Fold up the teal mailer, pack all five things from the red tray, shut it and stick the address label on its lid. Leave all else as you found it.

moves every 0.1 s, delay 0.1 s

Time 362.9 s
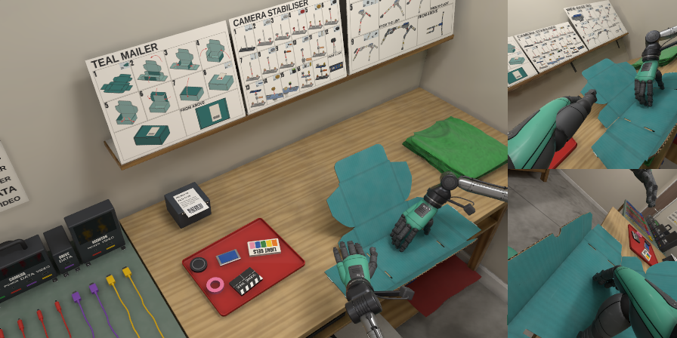C542 R623789493499600502416500447096t515488623i521606624m504607625r487607622l472604602e717738472 L567758438520588543512542410005t555409584i519390622m504388624r484380615l462390596e580725314

Lt472539496i500546498r505561449l513560462
Lt480527494i501513497m500512473r503520461l510526462
L500500501t488513496i500501500m501502492r501502488l504504482
Lt493506496i500498501m501500495r500500495l502500494
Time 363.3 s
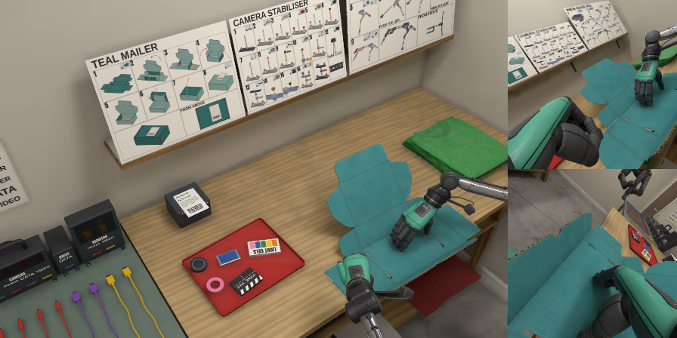C542 R623788493499600502416500447096t515488623i521606624m504606625r487607622l472604602e717738472 L567758438520588544512542410000t531449584i518458623m506456579r490460570l477461565e580725314

L497504508501499499500t491507498i499496500r500500496l500500496
L491512522502498495500t492505497
L486518533502497492500t492508498i499493501m500500499l500500498
L484519538502497492500t496504499i498492502
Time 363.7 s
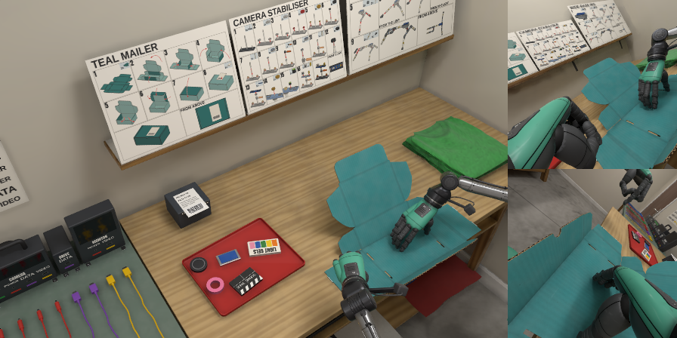C542 R623788493499600502415500447096t515488623i521606624m504607625r487607622l472604602e717738472 L565761444523586545516543411000t524454583i518456622m506456575r490460566l477462560e579727318

L485520538502497492500t498503499
L485520538503497492500i499494502
L485520538503496492500t499500498i500500501
L485520538502496492500
